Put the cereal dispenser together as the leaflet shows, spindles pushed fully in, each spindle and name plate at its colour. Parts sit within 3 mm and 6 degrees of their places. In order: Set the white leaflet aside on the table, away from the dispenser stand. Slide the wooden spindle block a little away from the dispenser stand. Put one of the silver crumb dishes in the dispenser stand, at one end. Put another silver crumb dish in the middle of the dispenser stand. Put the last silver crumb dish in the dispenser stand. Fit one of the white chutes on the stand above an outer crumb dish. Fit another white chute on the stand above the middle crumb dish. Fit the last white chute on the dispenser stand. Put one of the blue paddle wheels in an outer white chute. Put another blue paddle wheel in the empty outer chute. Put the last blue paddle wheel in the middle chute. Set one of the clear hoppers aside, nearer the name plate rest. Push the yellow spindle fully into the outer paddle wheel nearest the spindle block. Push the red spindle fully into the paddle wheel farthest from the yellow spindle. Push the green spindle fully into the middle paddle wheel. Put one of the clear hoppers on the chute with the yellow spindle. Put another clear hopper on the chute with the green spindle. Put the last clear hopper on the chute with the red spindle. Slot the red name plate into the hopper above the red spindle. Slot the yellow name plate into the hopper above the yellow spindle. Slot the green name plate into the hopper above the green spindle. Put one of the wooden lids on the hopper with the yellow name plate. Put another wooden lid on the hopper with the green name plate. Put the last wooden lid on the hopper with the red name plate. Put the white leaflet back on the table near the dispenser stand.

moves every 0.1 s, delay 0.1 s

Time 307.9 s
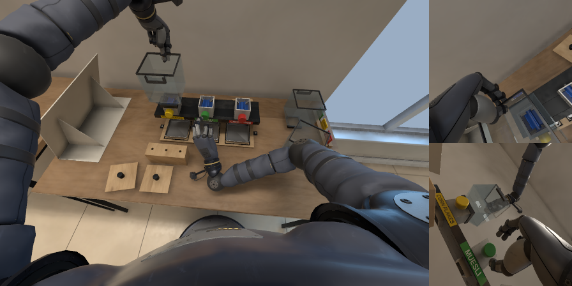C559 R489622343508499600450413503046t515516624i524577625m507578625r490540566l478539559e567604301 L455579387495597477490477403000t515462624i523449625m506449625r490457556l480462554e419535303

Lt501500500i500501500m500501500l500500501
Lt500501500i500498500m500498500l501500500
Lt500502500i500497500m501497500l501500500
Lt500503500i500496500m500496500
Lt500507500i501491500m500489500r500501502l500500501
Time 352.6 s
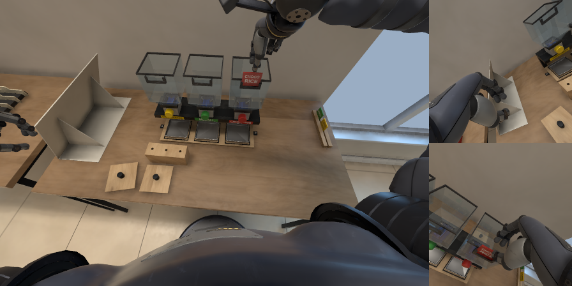C559 R527561349498599510511490599015t515532624i523562626m506562625r490540566l479539559e605520302 L384579299500597526499526403018t515470624i523437625m506436625r490460566l479461560e371553185

R520495504500508500500
R527497505500511500500
R535505507500514500500
R540515508500516499500e515509489
R541524508499517499500e515511489
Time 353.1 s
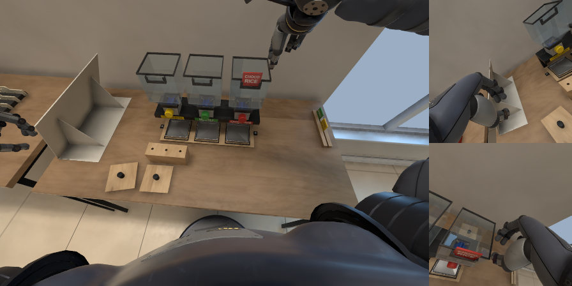C559 R541561352500600510530491595022t515528624i523565625m506565625r490540566l479539559e610522299 L384579299500597526499526403018t515470624i523437625m506436625r490460566l479461560e371553185

R540529508499517500500
R539532507500516500500
R538533507500516499500
R538533507500516499500
R538533508500515500500
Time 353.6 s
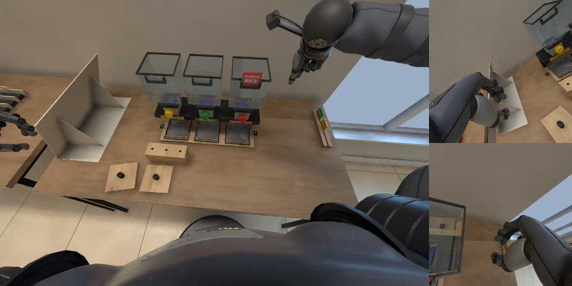C559 R565580357504600508561491579022t515528624i523566625m506565625r490540566l479539559e619533292 L384579299500597526499526403018t515470624i523437625m506436625r490460566l479461560e371553185

R537533507499515500500e507510493
R537533507499516500500
R538532508500516500500
R538533507500515500500
R538533507500515500500
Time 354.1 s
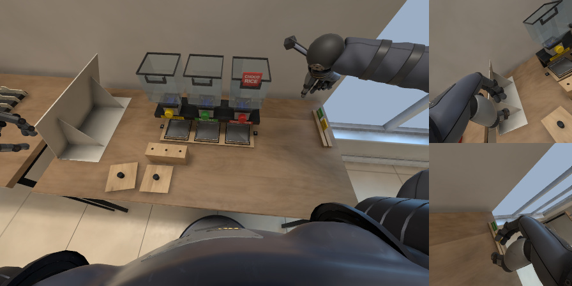C559 R584597361505600506579493560022t515528624i523566625m506565625r490540566l479539559e622538289 L384579299500597526499526403018t515470624i523437625m506436625r490460566l479461560e371553185

R538533508500516499500
R537533508500516499500
R537533507500515500500e496506506
R537533507500515500500
R537532508500515500500
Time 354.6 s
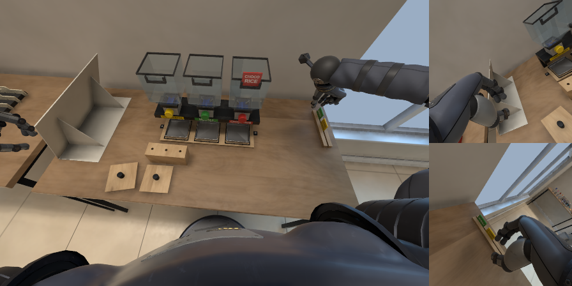C559 R606615365507600503594493534022t515528624i523566625m506565625r490540566l479539559e622543290 L384579299500597526499526403018t515470624i523437625m506436625r490460566l479461560e371553185

R538533507500515500500
R538532507500515500500
R536531507500515500500
R533529507500514500500
R529525506500512500500
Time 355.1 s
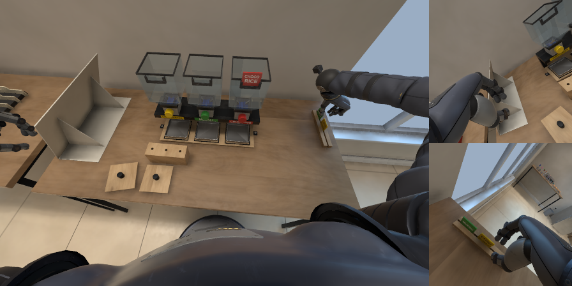C559 R626633369507600500600493506022t515528624i523566625m506565625r490540566l479539559e617550296 L384579299500597526499526403018t515470624i523437625m506436625r490460566l479461560e370553185

R524520504500510500500
R517514503500507500500e489507510
R510509502500504500500
R505503501
hold
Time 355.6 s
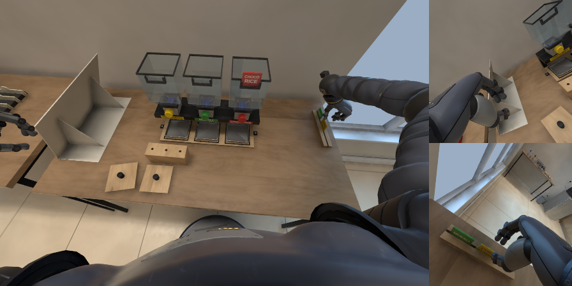C559 R636642370506600499599494492022t515528624i523566625m506565625r490540566l479539559e611556302 L384579299500597526499526403018t515470624i523437625m506436625r490460566l479461560e371553185

R500500500
hold
hold
R500504500
R500508500
R500512501500501499500
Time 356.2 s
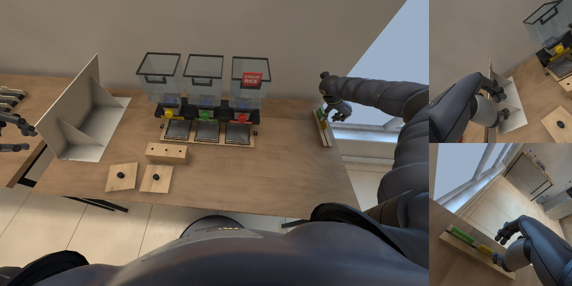C559 R636643371506600499599494492022t515528624i523566625m506565625r490540566l479539559e611557302 L384579299500597526499526403018t515470624i523437625m506436625r490460566l479461560e371553185

R500514501
R499514500
R499512500
R500509500
R500506499
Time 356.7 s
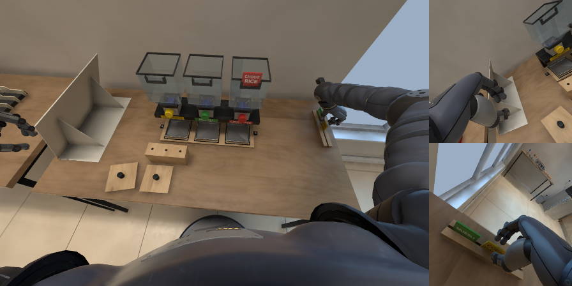C559 R636650371507600499599493491022t515528624i523566625m506565625r490540566l479539559e607561304 L384579299500597526499526403018t515470624i523437625m506436625r490460566l479461560e371553185

hold
R500501500
hold
hold
Rt500504500i500498500m500496500
Rt500505500i500497500m500495500
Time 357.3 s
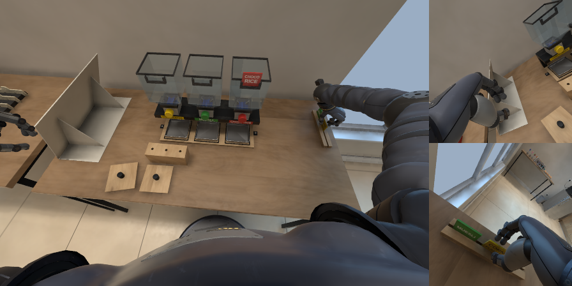C559 R636652371507600499599493491022t515528624i523566625m506565625r490540566l479539559e607563305 L384579299500597526499526403018t515470624i523437625m506436625r490460566l479461560e371553185

Rm500495500
Rt500504500i500497500m500495500
Rt500503500i500497500m500495500
Rt500503500i500497500m500495500
Rt500504500i500497500m500495500
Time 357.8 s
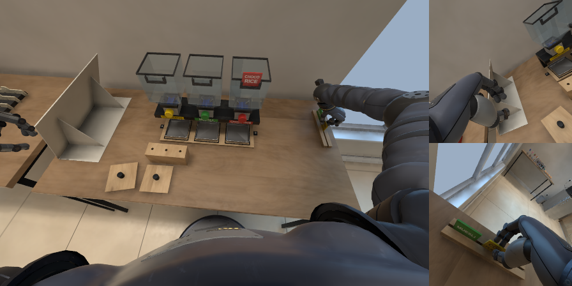C559 R636652371507600499599493491008t515535624i523560625m506557625r490540566l479539559e607563305 L384579299500597526499526403018t515470624i523437625m506436625r490460566l479461560e371553185

Ri500497500m500495500
Rt500504500i500496500m500495500
Rt500499500m500500499
Ri500496500m500500499
R500500500i500496500
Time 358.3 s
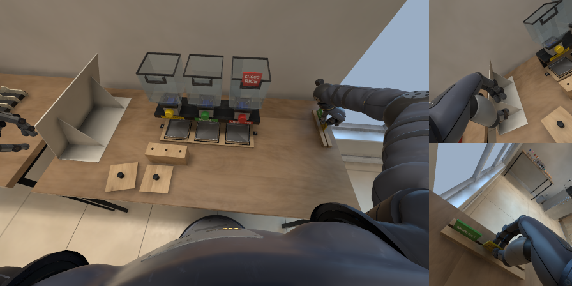C559 R636651371507600499599493491004t515536625i523556625m506554626r490540566l479539559e607563305 L384579299500597526499526403018t515470624i523437625m506436625r490460566l479461560e371553185

Ri500496500
Ri500496500
Rt501515495i499495498m499494497r500500499l500500499
Rt503530487i497489494m499487493r500500497l500500497
R500499500t505539479i496484491m498483490l501500497
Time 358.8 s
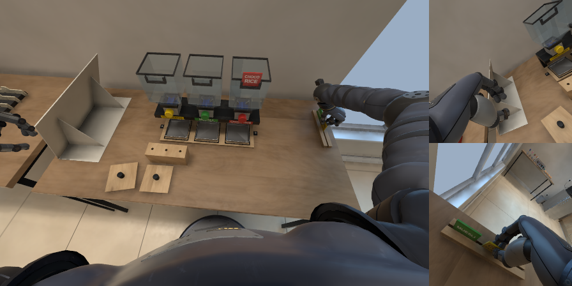C559 R636651371507600499599493491000t515538624i524552625m506553625r490540566l478539559e607563305 L384579299500597526499526403018t515470624i523437625m506436625r490460566l479461560e371553185

R500495500t505536480i496483490m498483489r500500497
R500490500i496481491m497482490r500500497l501501498
R499482500m497482489l501501498
R497474500500499500500i496482491r500500497l500500498
R489467498500497500500r500500497l500500498
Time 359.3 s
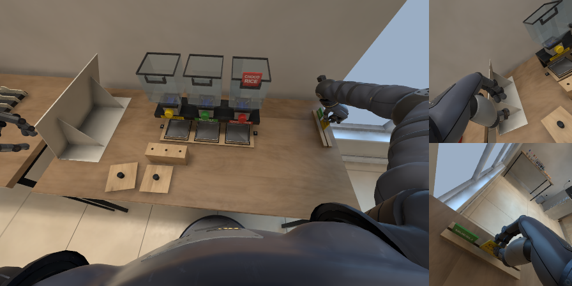C559 R636645371507600499599493491000t515540623i525552625m506553625r490540561l479540555e609560303 L384579299500597526499526403018t515470624i523437625m506436625r490460566l479461560e371553185

R479464497500495500500e513476491
R471463497500493500500r500501497l500501498
R466463497500491500500
R464464497500491500500
R464464497499492500500r499501499l500501499
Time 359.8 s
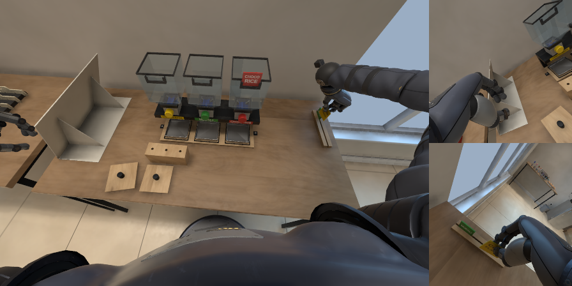C559 R622625369508600501600492504000t515540623i525552625m506553625r491541557l479541552e616549298 L384579299500597526499526403018t515470624i523437625m506436625r490460566l479461560e371553185

R464464497499491500500
R464465496500491501500e501485498
R464464496500491501500r500501499
R463464497499491500500
R463464497499492500500
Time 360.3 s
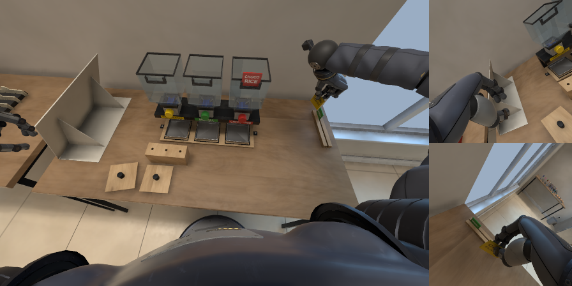C559 R601605367507600502597493521000t515540623i525552625m506553625r490542556l478542551e617541296 L384579299500597526499526403018t515470624i523437625m506436625r490460566l479461560e371553185

R464464497500492500500
R464464497500491500500
R464464497500491501500e490483507
R464464497500491501500e488481508
R464464496499491500500e486481509
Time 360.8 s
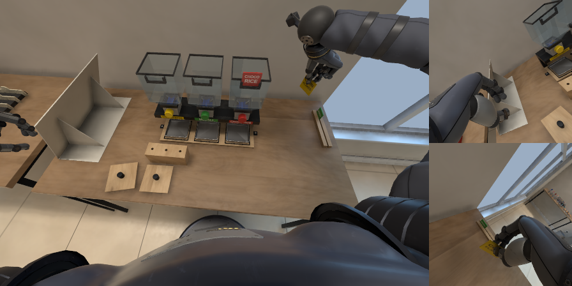C559 R581585366507600503593493537000t515540623i525552625m506553625r490542556l478542551e613533299 L384579299500597526499526403018t515470624i523437625m506436625r490460566l479461560e370553185

R464464496499491500500e484479509
R464464497500491500500e481469506
R464464497500491500500e479463503
R463464496500491500500e477463501
R461469496500491501500e476471503
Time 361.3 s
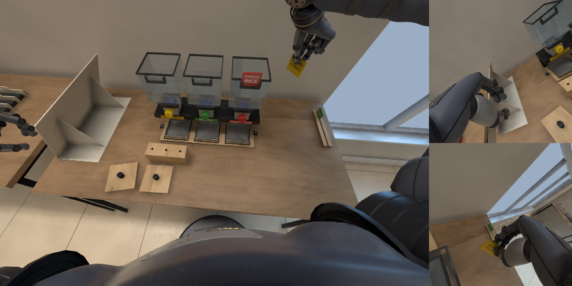C559 R561565364507600504585492552000t515540623i525552625m506553625r490542556l478542551e604518302 L384579299500597526499526403018t515470624i523437625m506436625r490460566l479461560e371553185

R458475496500490500500e474474504
R454483496500488500500e471476505
R451490496500488501500e470482507
R449493495500488501500e470489509
R449494495500488500500e469492510
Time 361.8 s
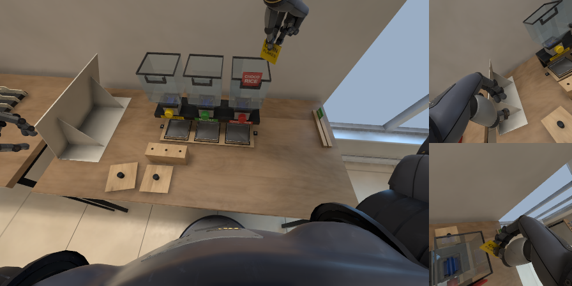C559 R533554361505600505570493571000t515540623i525552625m506553625r490542556l478542551e586503306 L384579299500597526499526403018t515470624i523437625m506436625r490460566l479461560e371553185

R450495496500487500500t505534481i494482490m498481488r500501500e469494510
R450496496500487501500e469495508
R450499495500488501500e467496508
R449501495500488500500e466498508
R449502495500487500500e466500507
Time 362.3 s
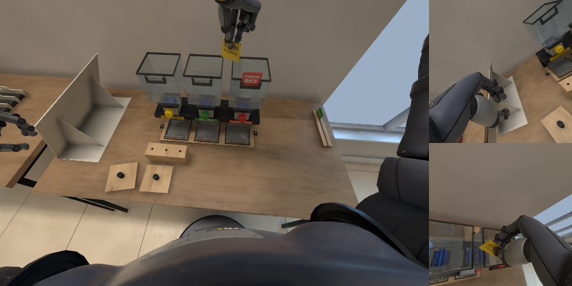C559 R508553359504600506554493584000t516540623i525552624m507553625r490543556l478542551e571501310 L384579299500597526499526403018t515470624i523437625m506436625r490460566l479461560e371554185

R450504495500487500500e467502505
R450504495500488501500e467507507
R450504495500488501500
R450504496500487501500
R450504496501487501500
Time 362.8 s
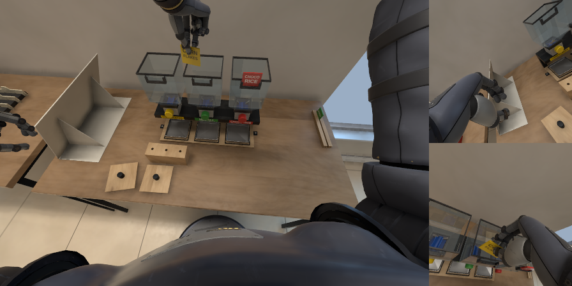C559 R477555356502600506530493595000t516540623i525552624m507553625r490543556l478542551e548504313 L384579299500597526499526403018t515470624i523437625m506436625r490460566l479461560e371553185

R452504495501488500500
R455504496500489500500
R463508498500491501500e474515502
R472511500501493501500e481522506
R484512501500496501500e489521507
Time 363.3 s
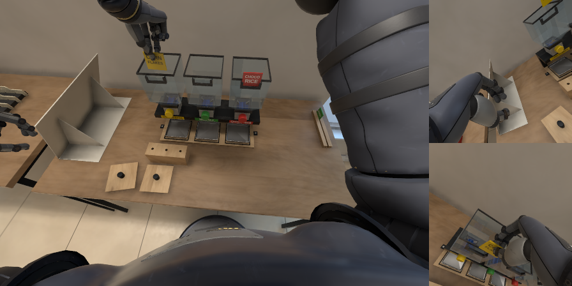C559 R455559354501600507512493599000t516540623i525552624m507552625r490543556l478542551e534509314 L384579299500597526499526403018t515470624i523437625m506436625r490460566l479461560e371553185

R493511503500498500500e495515505
R497506502
hold
hold
hold
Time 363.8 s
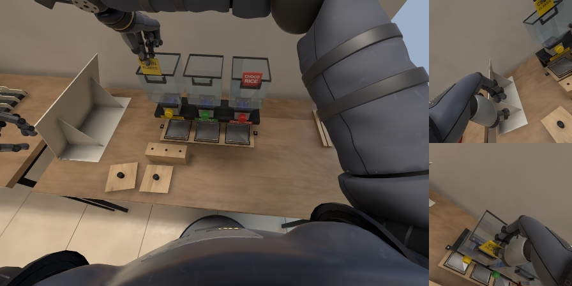C559 R452562355501600507509493599000t516540623i525552624m507552625r490543556l478542551e530516316 L384579299500597526499526403018t515470624i523437625m506436625r490460566l479461560e371553185

hold
hold
R501500501t506534481i494481490m498480487
hold
hold
hold
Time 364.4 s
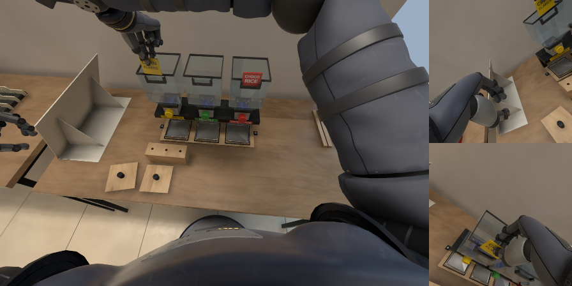C559 R452562355501600507509493599000t516540623i522553625m506551624r490543556l478542551e530516316 L384579299500597526499526403018t515470624i523437625m506436625r490460566l479461560e371553185

Rm499482488l502497502
hold
Rl502497502
Rl501499502
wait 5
R501501497503497496500e498503501
R500503495505495492500e495507501
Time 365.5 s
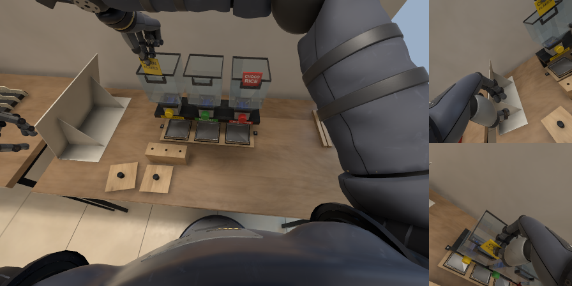C559 R452562355502600508509492599000t516540623i522553625m506551624r490543557l480538554e530516316 L384579299500597526499526403018t515470624i523437625m506436625r490460566l479461560e371553185

R499505495504497492500e492507500
R499505498503499494500
R499504502
R499503505500500499500e497506501
R497502505499500500500e495510502
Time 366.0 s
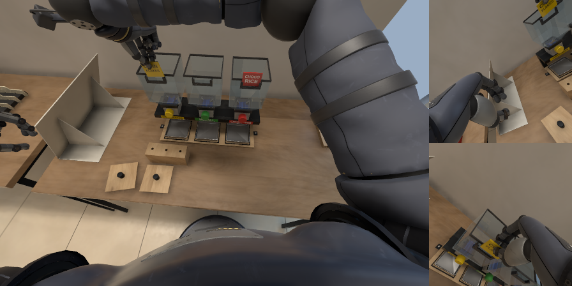C559 R452564355512598514504486599000t516540623i522553625m506551624r490543557l480538554e527519316 L384579299500597526499526403018t515470624i523437625m506436625r490460566l479461560e371553185

R495502503498500501500e495511502
R497502502498500504500
R502502501498500507500
R506502501499500508500
R506503501499500508500
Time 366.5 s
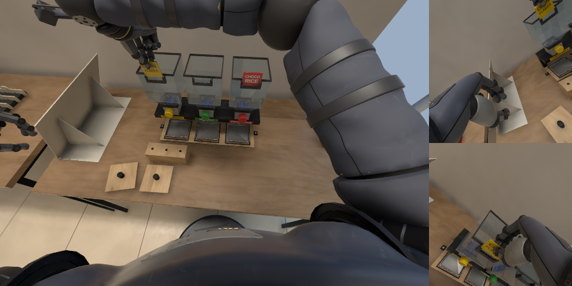C559 R451565356505599511504489599000t516540623i522553625m506551624r490543557l480538554e530523319 L384579299500597526499526403018t515470624i523437625m506436625r490460566l479461560e371553185

R504506500498500505500
R502509500497500501500
R500511501
R500513502499500500500
hold
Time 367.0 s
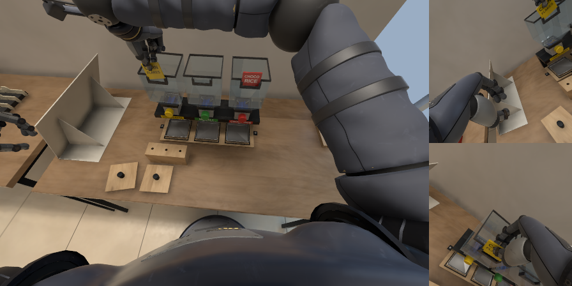C559 R452566356499600508504492600000t516539623i522553625m506551623r490543557l480538554e532525320 L384579299500597526499526403018t515470624i523437625m506436625r490460566l479461560e371553186

R503511503
hold
hold
R501507503
R501503502
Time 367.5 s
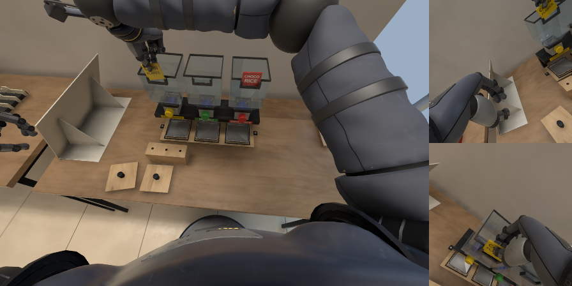C559 R452567356499600508504492600000t516539623i522552625m506551623r490543557l480538554e532525321 L384579299500597526499526403018t515470624i523437625m506436625r490460566l479461560e371554186

R501497501
R501491500500501500500
R501489498
R500490497500501500500
hold
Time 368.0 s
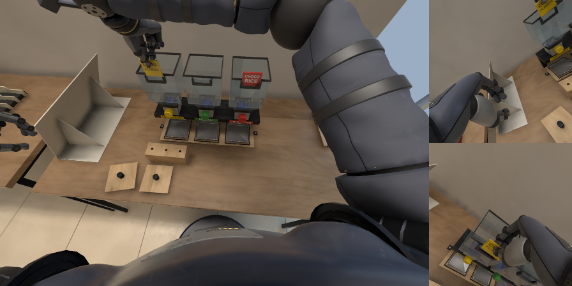C559 R452563355499600508505493600000t516539623i522553625m506551623r490543557l480538554e532523319 L384579299500597526499526403018t515470624i523437625m506436625r490460566l479461560e371553185

R500498500
hold
hold
R501501498504494498500
R501502497507489496500
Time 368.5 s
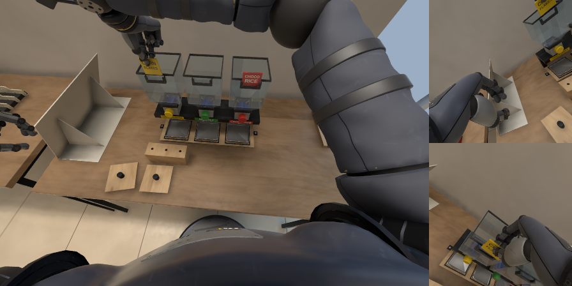C559 R452562354500600510502490600000t516539623i522553625m506551623r490543557l480538554e533522319 L384579299500597526499526403018t515470624i523437625m506436625r490460566l479461560e371553185

R500503498506492495500
R499504499503498496500
R498505502501500497500
R498504505e497499499
R497502505499500500500
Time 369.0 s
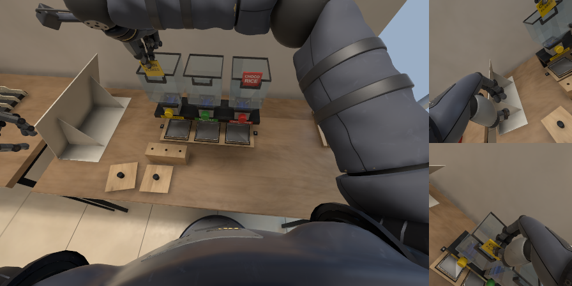C559 R452564355506599516494485599000t516539623i522553625m506551623r490543557l480538554e532522319 L384579299500597526499526403018t515470624i523437625m506436625r490460566l479461560e371553185

R495501503498500501500
R498502501498500504500
R502502501498500508500
R505502501498500509500
R506503500499500507500
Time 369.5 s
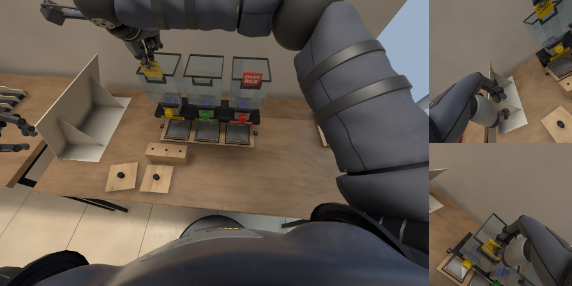C559 R451565356498599512495488599000t516539623i522553625m506551623r490543557l480538554e534524320 L384579299500597526499526403018t515470624i523437625m506436625r490460566l479461560e371553185

R504505500498500504500
R501506500
R500507500499500500500
R500507500
R501505500
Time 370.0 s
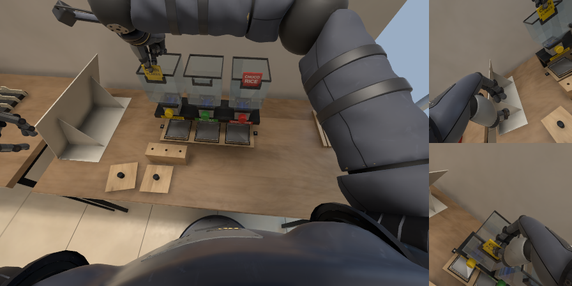C559 R452569356493599510496490599000t516539623i522553625m506551623r490543557l480538554e538527322 L384579299500597526499526403018t515470624i523437625m506436625r490460566l479461560e371553185

hold
hold
hold
hold
hold
Rt502518493i498490496m499491495l500499500
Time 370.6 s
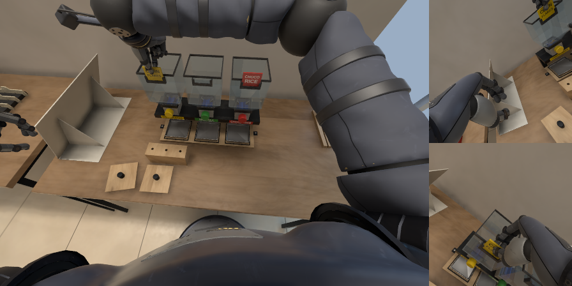C559 R452569356493599510496490599000t516539623i522553625m506551623r490543557l480538554e538527322 L384579299500597526499526403018t515470624i523437625m506436625r490460566l479461560e371553185

Rt500501500i500499500m500499500l500500501
Rt500498500i500501500m500501500l500501500
Rt500498500i500502500m501503500l500501500
Rt500497499i500504499m500504499
Rt500496500i500506500m501507500r500499502l500500501
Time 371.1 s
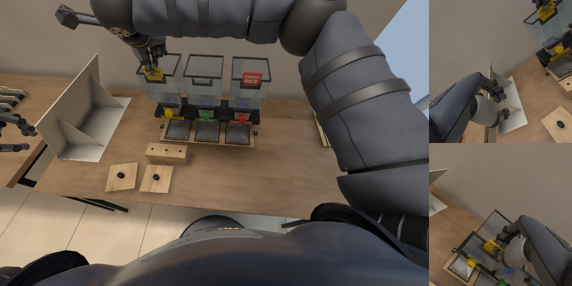C559 R452569356493599510496490599004t516536624i522555625m505554624r490543556l479539554e538527322 L384579299500597526499526403018t515470624i523437625m506436625r490460566l479461560e371553185

Ri501505500m501506501r500497504l500500503
Rt499498501i501504501m501505502r500499503
R500498500r500497504l500500503
R500495500i501501500r500498503l500501503
R501491500m500501500r500498504l501500502
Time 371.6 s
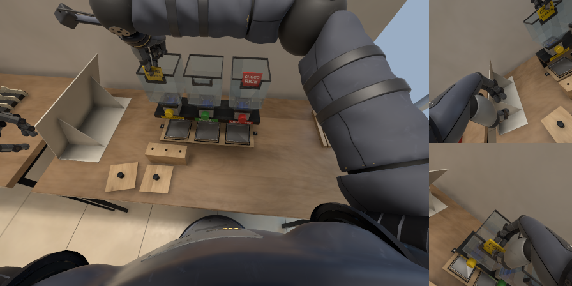C559 R452568356493599510496490599013t515532624i523561625m506560625r490539562l478539558e538527322 L384579299500597526499526403018t515470624i523437625m506436625r490460566l479461560e371553185

R501488500r500500502l501500502
R500486500r500500502
R500485500e500490497
R500489500r500501501
R500495500r500501501
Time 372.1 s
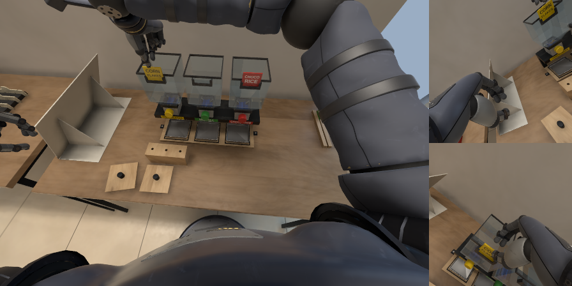C559 R452562356493599510496490599014t515532625i524561625m506561625r490539565l479539560e537523321 L384579299500597526499526403018t515470624i523437625m506436625r490460566l479461560e371553185

hold
Rr500501501
hold
R504499500t500496500i500504500m500504500
R510496501500502501500
R519495503500505501500m500504500
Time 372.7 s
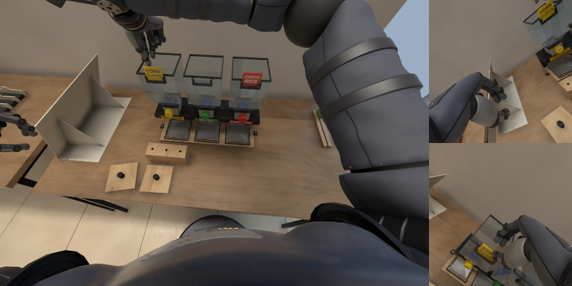C559 R454561356493599510497490599019t515530625i524564625m506564625r490541566l479539560e539523321 L384579299500597526499526403018t515470624i523437625m506436625r490460566l479461560e371553185

R527496505499507501500
R537498507499509502500
R546501508500512503500e538499502
R551502508500513503500e541499500
R553503508500513503500e541502499
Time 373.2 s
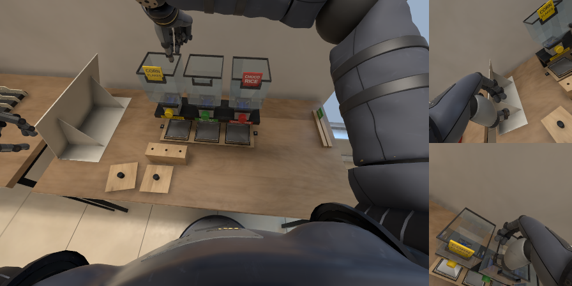C559 R472560359490599511514490599022t515529625i524565625m506566625r490541566l479539560e552522322 L384579299500597526499526403018t515470624i523437625m506436625r490460566l479461560e371553185

R553504508500513503500
R552504509500514502500
R551503509501514502500
R551503509501513502500e538504491
R552504508501513503500e538505489
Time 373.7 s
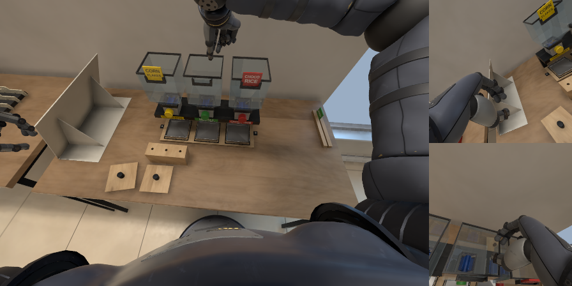C559 R501562364488598515539491592022t515529625i524565625m506566625r490541566l479539560e574525320 L384579299500597526499526403018t515470624i523437625m506436625r490460566l479461560e371553185

R552503508501513503500e537505487
R552503508501513502500
R552503509501514502500
R551504509501514502500
R551504508502513502500e528506483
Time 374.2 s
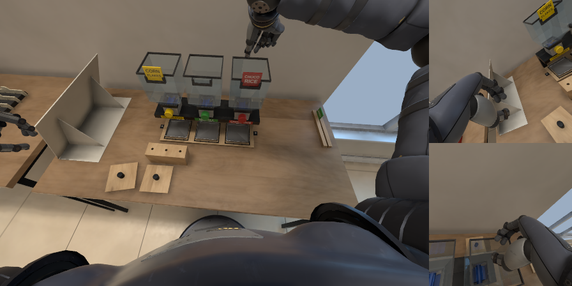C559 R532564370487597521564492577022t515529625i524565625m506566625r490541566l479539560e597530311 L384579299500597526499526403018t515470624i523437625m506436625r490460566l479461560e371553185

R551505508502513502500e527506482
R551508508502513502500e526510482
R548516508502513502500e523511483
R544525507502512502500
R541531507502510501500
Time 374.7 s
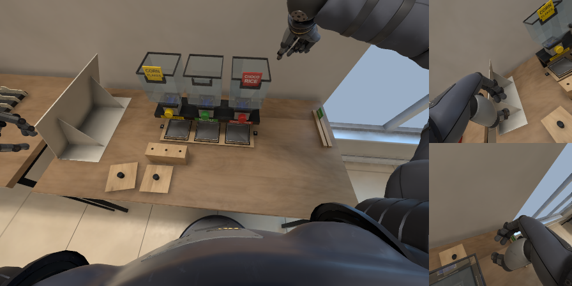C559 R559571375489595528581492559022t515529625i524565625m506566625r490541566l479539560e611536302 L384579299500597526499526403018t515470624i523437625m506436625r490460566l479461560e371553185

R539534506502510501500
R538535506502510501500
R538535506502510501500
R538535506502510501500
R538535506502510501500e508508490
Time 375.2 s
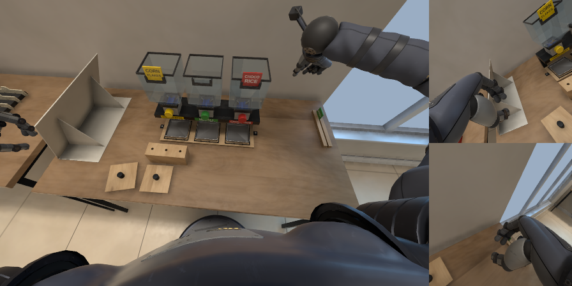C559 R579589378492594532590492544022t515529625i524565625m506566625r490541566l479539560e617543296 L384579299500597526499526403018t515470624i523437625m506436625r490460566l479461560e371553185

R538535506502510501500
R538534506502510501500
R538535506502510501500
R538535507502510501500
R538535506502510500500
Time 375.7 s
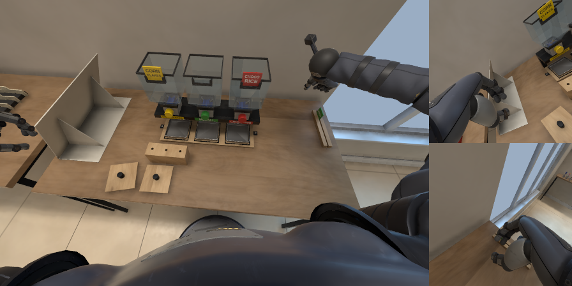C559 R600608382497593537596493526022t515529625i524565625m506566625r490541566l479539560e621549292 L384579299500597526499526403018t515470624i523437625m506436625r490460566l479461560e371553185

R537534506503510500500
R537534506503510500500e496510504
R538535506502510500500e494509506
R537534506502510500500e492512508
R535533506502510500500e490513509
